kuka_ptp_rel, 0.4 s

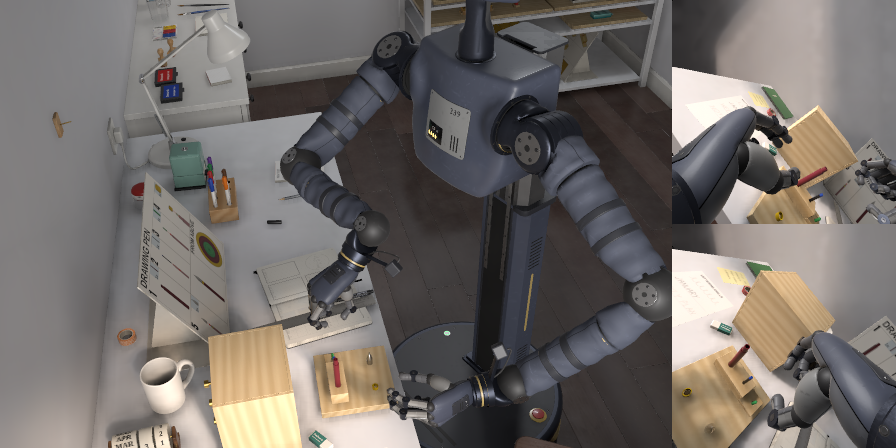R joints 56 7 -84 100 14 -94 85, 489 81 153, 10 0 -100, 100 0 10, 24, tips 16 15 110, 18 64 108, 6 44 74, -10 40 66, -21 39 60. L joints 9 66 -64 95 68 43 75, 461 276 126, 46 -89 -6, -89 -46 0, 35, tips 15 -21 125, 24 -70 126, 6 -73 125, -10 -40 66, -21 -39 60. Torso joints 737. Base. Camera 1016 1018 1268, -40 -67 -62, -83 55 -6

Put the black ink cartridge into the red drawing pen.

R: PTP_REL {A1 -1.18, A2 -3.45, A3 0.19, A4 -6.93, A5 -0.44, A6 1.04, A7 0.95}
R: GRIP(8.5)
R: SET_thumb({thumb_x 1.3, thumb_y 11.7, thumb_z -0.5})
L: PTP_REL {A1 3.16, A2 -2.83, A3 -2.37, A4 -5.49, A5 -7.02, A6 1.43, A7 7.59}
L: GRIP(21.3)
L: SET_thumb({thumb_x 0.0, thumb_y -5.6, thumb_z -1.5})
L: SET_index({index_x -0.5, index_y 4.6, index_z -1.0})
L: SET_middle({middle_x 0.0, middle_y 3.7, middle_z -0.9})
L: SET_ring({ring_x 0.1, ring_y 0.3, ring_z -1.6})
L: SET_little({little_x -0.5, little_y -0.3, little_z -1.2})
